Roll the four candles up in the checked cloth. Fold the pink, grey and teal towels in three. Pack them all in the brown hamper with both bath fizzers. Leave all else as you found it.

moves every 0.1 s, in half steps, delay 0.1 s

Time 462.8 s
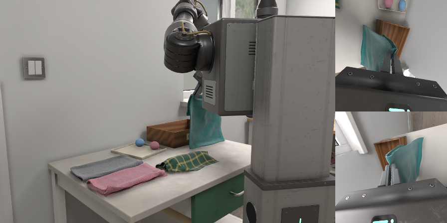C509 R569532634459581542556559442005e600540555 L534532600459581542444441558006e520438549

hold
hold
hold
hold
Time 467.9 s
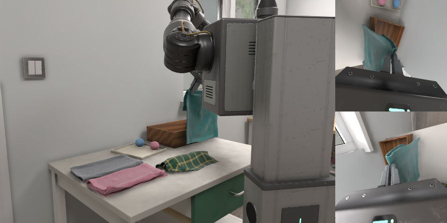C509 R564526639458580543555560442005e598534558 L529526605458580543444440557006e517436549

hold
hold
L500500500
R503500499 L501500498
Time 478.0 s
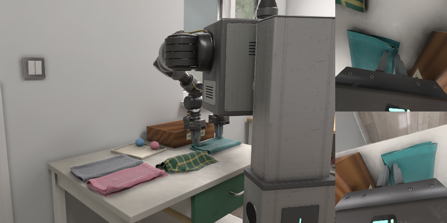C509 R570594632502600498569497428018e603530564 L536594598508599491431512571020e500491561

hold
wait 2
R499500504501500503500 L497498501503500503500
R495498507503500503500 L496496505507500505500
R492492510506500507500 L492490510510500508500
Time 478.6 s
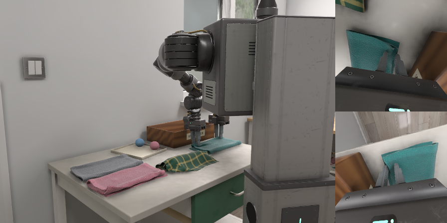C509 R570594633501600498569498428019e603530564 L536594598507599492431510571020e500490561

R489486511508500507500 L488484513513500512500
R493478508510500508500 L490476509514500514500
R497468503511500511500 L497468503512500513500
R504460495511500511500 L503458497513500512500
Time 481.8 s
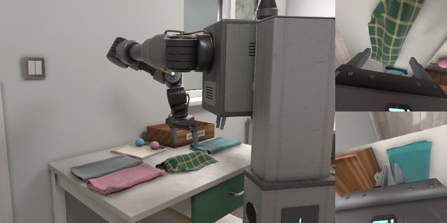C509 R571580632488599512568517429019e607544556 L520577540518597517431500572109e454481542

hold
L500514500500500500490
L500528500
L499542497501500498500
L498548499503500499500
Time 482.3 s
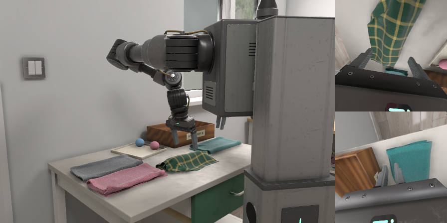C509 R571580632488599512568517429019e607544556 L520580540518597517431500572099e453484541

L498550499
L500544500
L501536498
L503532499e500524496
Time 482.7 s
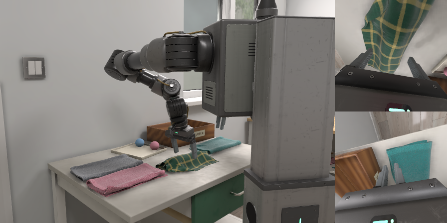C509 R571580632488599512568517429019e607544556 L519590540519597518431500572099e452494539

L502528501
L502522501
L500516500
R500500500 L501508503
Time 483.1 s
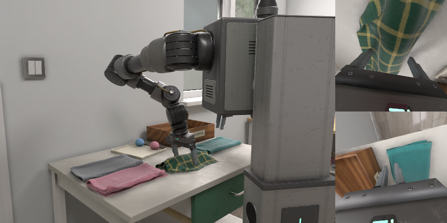C509 R571580632488599512568517429019e607544556 L520596540519597518431500572099e452499538

L501504503
hold
hold
L501500498500500500497
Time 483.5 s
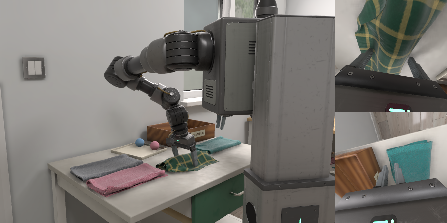C509 R571580632488599512568517429019e607544556 L520597540519596518431500572099e452500538

hold
hold
L500500500500500500497
hold
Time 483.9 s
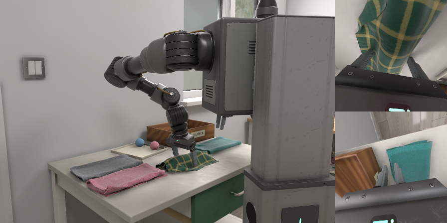C509 R571580632488599512568517429019e607544556 L520597540519596518431500572096e452500538

L500500500500500500497
hold
L500498500500500500497
hold
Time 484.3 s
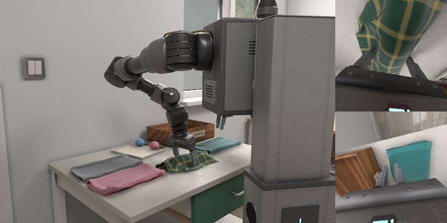C509 R571580632488599512568517429019e607544556 L520597540519596518431500572090e452501538

L500500500500500500497
hold
L500500500500500500497
hold
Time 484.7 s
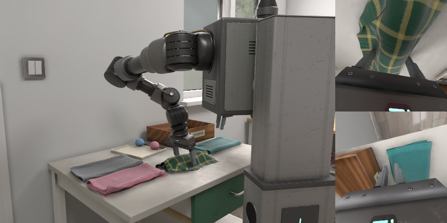C509 R571580632488599512568517429019e607544556 L520597540519596518431500572084e451500538

L500500500500500500497
hold
L500500500500500500497
hold
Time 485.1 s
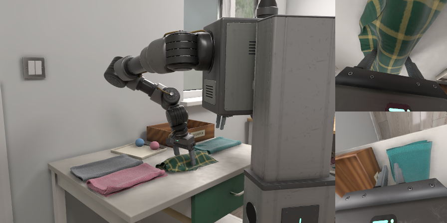C509 R571580632488599512568517429019e607544556 L520597540519596518431500572078e451500538

L500498500500500500497
hold
L501500498500500500497
hold
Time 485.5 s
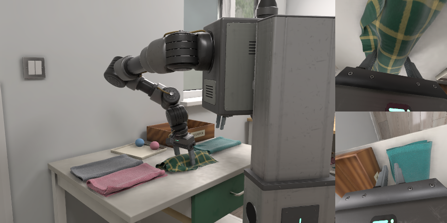C509 R571580632488599512568517429019e607544556 L520597540519596518431500572072e451500538

L501500498500500500497
L500500500
hold
hold
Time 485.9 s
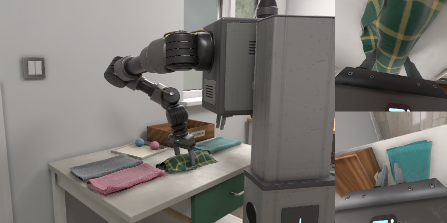C509 R571580632488599512568517429019e607544556 L520597540519596518431500572071e451500538

hold
hold
hold
hold
hold
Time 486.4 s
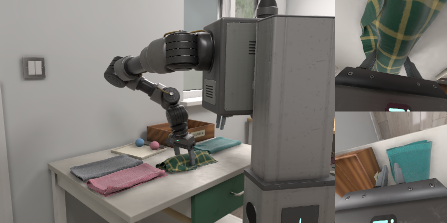C509 R571580632488599512568517429019e607544556 L520597540519596518431500572071e451500538

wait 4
L500500500500500500495
hold
L500500500500500500504
hold
hold
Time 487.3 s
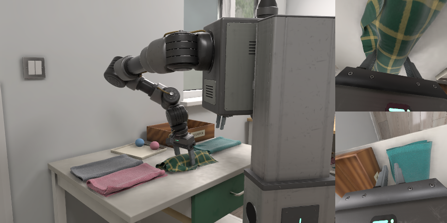C509 R571580632488599512568517429019e607544556 L520597540519596518431500572071e451500538

L500498500
L500496500
L500492500
L500490500
L500488500
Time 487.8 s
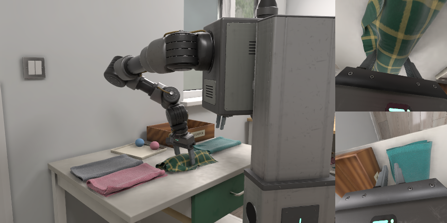C509 R571580632488599512568517429019e607544556 L520596540519596518431500572070e451500538

L503488499
L503492499
L501494498497498501504
hold
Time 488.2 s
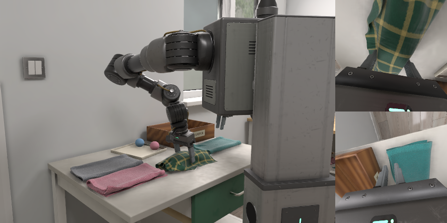C509 R571580632488599512568517429019e607544556 L520594540519596519431500572069e452498539

L500498500500500500504
L500500500500500500504
L500500500500500500504
L500500500500500500504
